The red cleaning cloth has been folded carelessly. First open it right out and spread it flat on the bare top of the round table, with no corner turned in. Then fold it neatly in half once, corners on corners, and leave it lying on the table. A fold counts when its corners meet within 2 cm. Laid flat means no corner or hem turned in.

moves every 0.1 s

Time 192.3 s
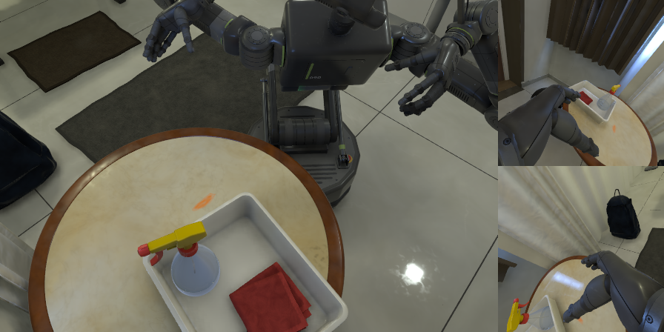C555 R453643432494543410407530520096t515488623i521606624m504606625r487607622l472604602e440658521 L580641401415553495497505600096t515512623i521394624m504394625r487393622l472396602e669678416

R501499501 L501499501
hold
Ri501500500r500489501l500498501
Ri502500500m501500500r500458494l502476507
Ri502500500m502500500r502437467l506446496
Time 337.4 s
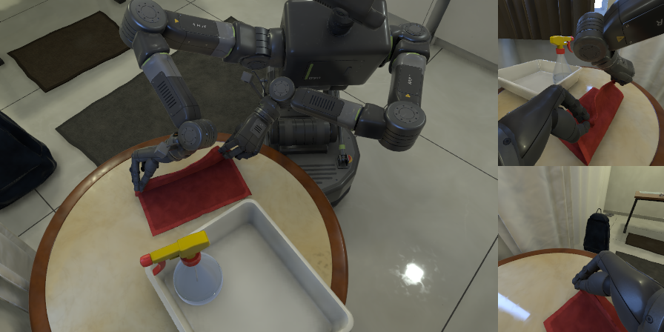C555 R431704374466581452416496553000t514543625i524547625m506555627r490543556l478541552e438637447 L484704402434575493513521597000t515470623i523456623m506455625r490458558l479459553e593674401

R512516475498504499500 L511516481500486501500e498518501
R511518477499503498500 L510518482500487501500e499522502
R511520479499503498500e512512469 L510521484500488501500
R510520481499503499500t502517494m500490495e511514472 L509521485500489501500
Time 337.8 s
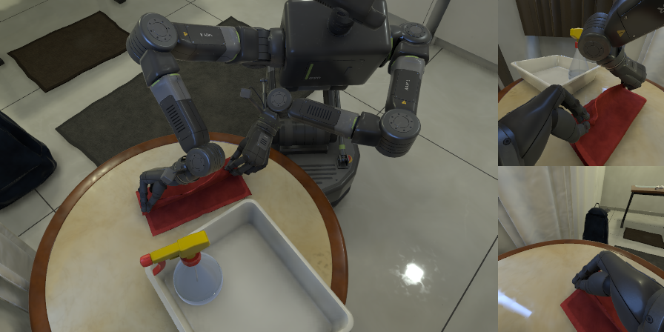C555 R436712364465581453419499558000t514544625i524547625m505555627r490543556l478542551e445638433 L488712393435574481494521598000t515470623i523456623m506455625r490458558l479459553e592681401

R509521483499503499500t502515495i498494497 L508521486500490501500
R508518484499502499500t502511496i499496498m501492496 L507518487499491501500
R505510490499501500500t502510497m501493496l501499501 L505511493
Rr500500501 L503504498500498500500
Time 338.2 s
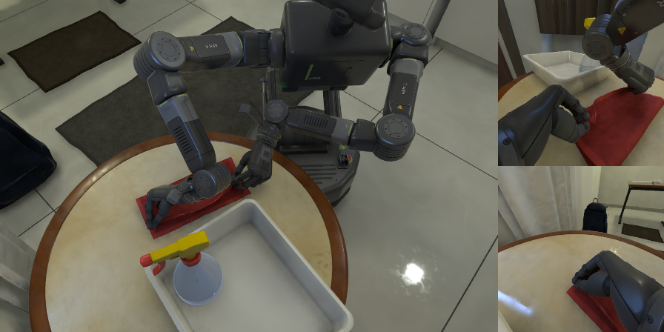C555 R439720357464581454421500561000t515544625i525548625m507555627r490543556l478542551e449642424 L491720387437573473483521596000t515470623i523456623m506455625r490458558l479459553e592686402

hold
Rt502510497m499494498l500500501
R501499501t502512496i497495498m499494497
Rt502513496i497494498m499493497l500501500
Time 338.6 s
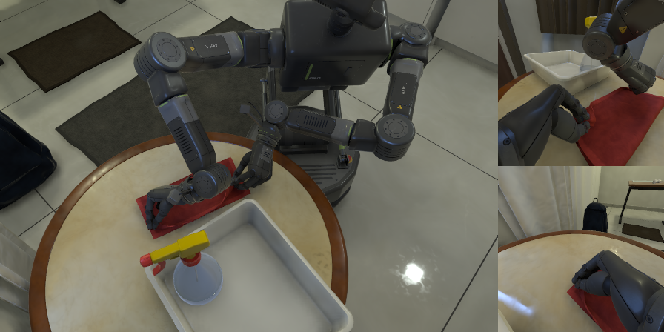C555 R439720357464581453421500561000t514545625i525548625m506553626r490543557l478541552e449642424 L491720387437573473483521596000t515470623i523456623m506455625r490458558l479459553e592686402

Rt502514495r499500499l500500499
Rt502515495i497492497m500492496l500500499
Rt503516494i497492497
R501498501500501500500t503517494i497492497m499491496
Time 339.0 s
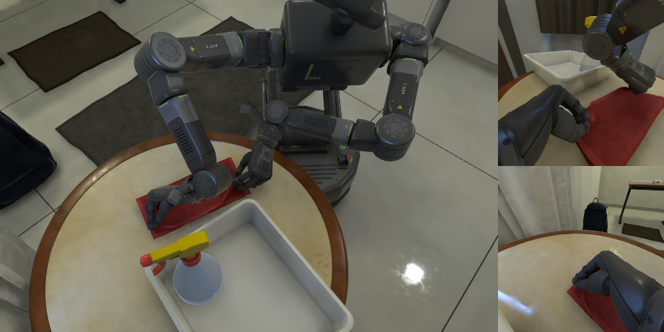C555 R439720357464581453421500561000t514546625i524548625m507553626r490543556l478542551e449642424 L491720387437573473483521596000t515470623i523456623m506455625r490458558l479459553e592686402

hold
hold
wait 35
Rt502512495i498495498m500495496l500500501 Lt500499500i501498501m500498500r500500501l500500501
Rt502497499i501506500m501505498r501498503 Lt500502501i502488503m501488501r500502503l500500502
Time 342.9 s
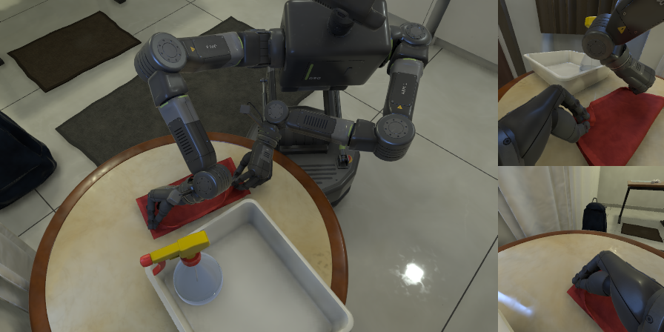C555 R439720357464581454421500561000t514546625i524548625m505553626r490543556l478542552e450642424 L491720387437573473483521596001t515470623i523454624m506454625r490458559l479459553e592686402

Rt502484500i501519501m501516500r500499505l501498504 Lt500506501i502480503m500481501r500501503l500501503
Rt502481500i499519500m501516500r500498508l501498507 Li501480501m500478500r500503504
Rt500481500i500516500 Li500484499r500502504
Ri499508500m500505500r500499505 Li499491499l500500502
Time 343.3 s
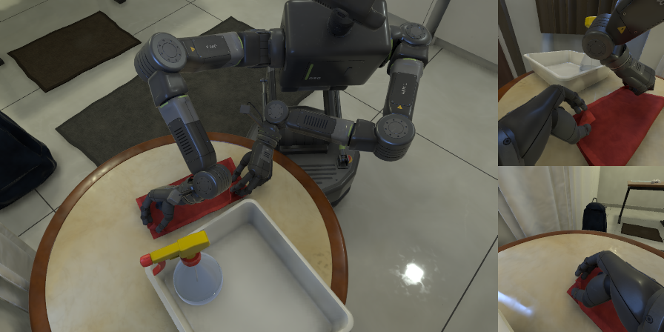C555 R439720357464581454421500561027t515527624i524568625m507569625r490540564l478539558e450642424 L491720387437573473483521596029t515476624i524432626m506431625r490461564l478460556e592686402

Lt500501500r500500502
Rt500498500l501500501 Ll500500502
Lr500499501l500500502
Lr500499501l501501502
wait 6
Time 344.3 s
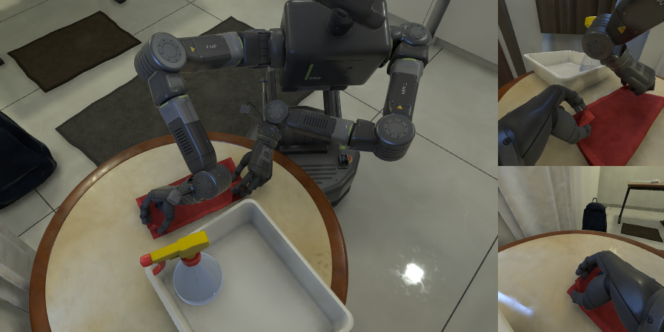C555 R439720357464581454421500561032t515523624i524570626m506570625r490540566l479539559e450642424 L491720387437573473483521596032t515477624i523430626m506430625r490460566l479461559e592686402

R500491500 L501491501
R500480500 L503480500
R499469500 L505470500
R498465501499499501500 L506466500500501501500
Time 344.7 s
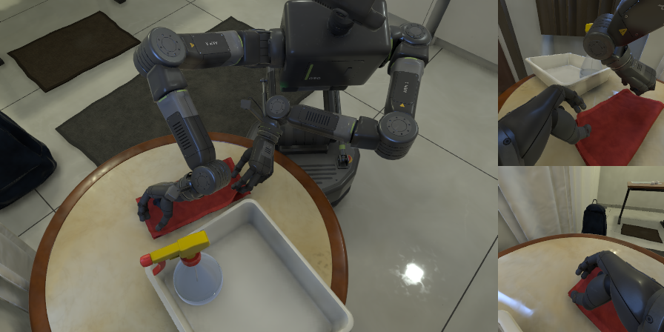C555 R439714357464581454421500561032t515523624i524570626m506570625r490540566l479539559e449639426 L492714387437573473483521596032t515477624i523430626m506430625r490460566l479461559e592683401

R494464503498498502500 L510465503500503502500
R489465507497496503500e488493522 L516465506500506503500e521474493
R481466513495493505500 L524468511500509504500e534473492
R472467520493490508500 L531470515499513506500e548478492
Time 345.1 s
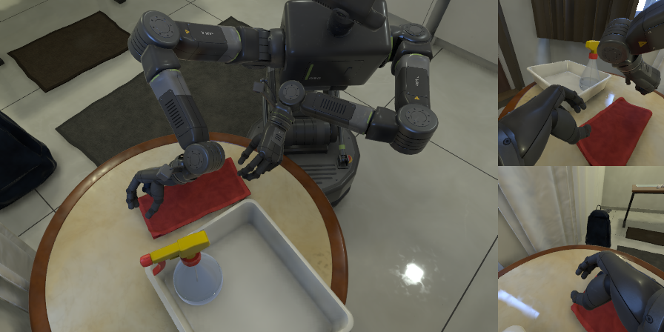C555 R434700359464577448418499557032t515523624i524570626m506570625r490540566l479539559e444635436 L497700389433570478489520597032t515477624i523430626m506430625r490460566l479461559e601673399

R467468524492489510500 L536472519500516507500e557478495
R467470525492489510500 L538474520500517507500e561483498
R470473522492490509500 L534476518500516507500e556491502
R475478518493491508500 L528482515500513506500
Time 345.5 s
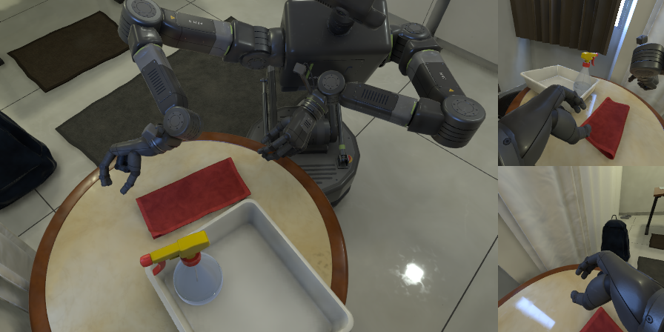C555 R420687368464566434410494543032t515523624i524570626m506570625r490540566l479539559e432642459 L512689398423563494509521597032t515477624i523430626m506430625r490460566l479461559e625666398

R483485512495494506500 L518487510500509504500
R493492506 L509494505
hold
L501499500
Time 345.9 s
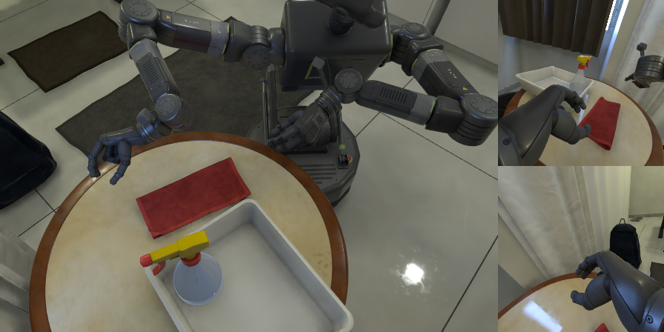C555 R416684371465561429408491538032t515523624i524570626m506570625r490540566l479539559e428648467 L516686401420560500516521596032t515477624i523430626m506430625r490460566l479461559e633667399

hold
hold
hold
L500499501
R500497502
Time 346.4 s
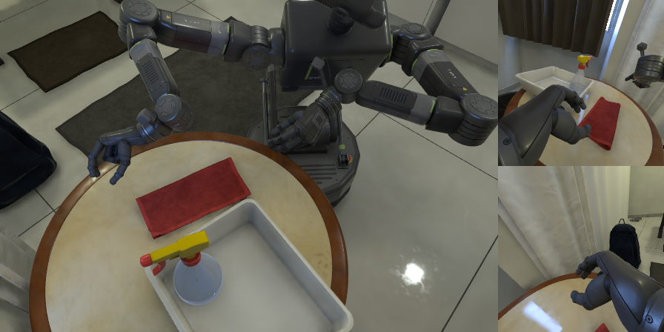C555 R416683371464561430408491539032t515523624i524570626m506570625r490540566l479539559e428648467 L516686400420560500516521596032t515477624i523430626m506430625r490460566l479461559e633666399

hold
hold
hold
hold
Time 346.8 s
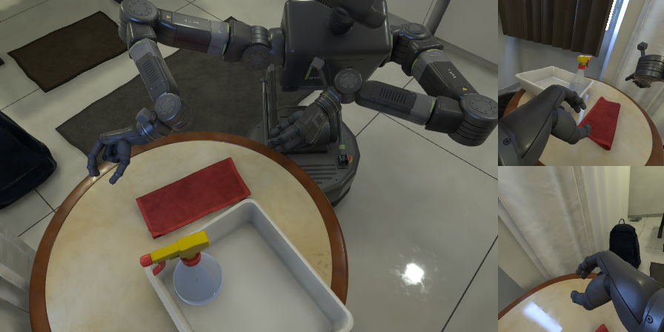C555 R415683371464561430408491539032t515523624i524570626m506570625r490540566l479539559e428648467 L516686400420560500516521596032t515477624i523430626m506430625r490460566l479461559e633666399

hold
hold
hold
hold
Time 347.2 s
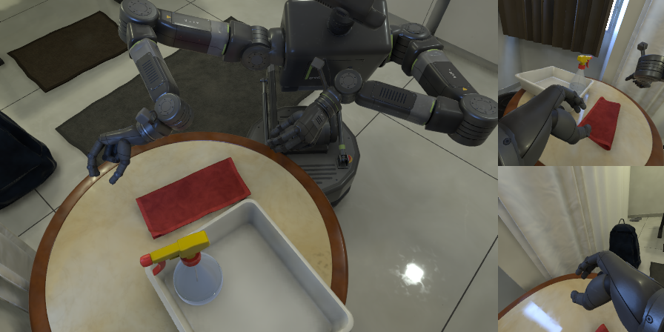C555 R415683371464561430408491539032t515523624i524570626m506570625r490540566l479539559e428648467 L516686400420560500516521596032t515477624i523430626m506430625r490460566l479461559e633666399

done
